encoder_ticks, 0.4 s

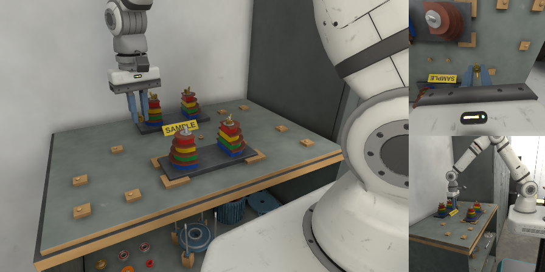R joints -19 29 106 0 45 14, 549 166 133, 0 0 -100, -8 100 0, 16. Torso joints 507. Base. Camera -33 296 372, 78 -42 -46, -48 -88 -1
1835,2375,3253,2050,2561,2207,16,507,0,0,2048

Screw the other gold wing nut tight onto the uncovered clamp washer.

1884,2239,3407,2050,2552,1883,8,507,0,0,2048
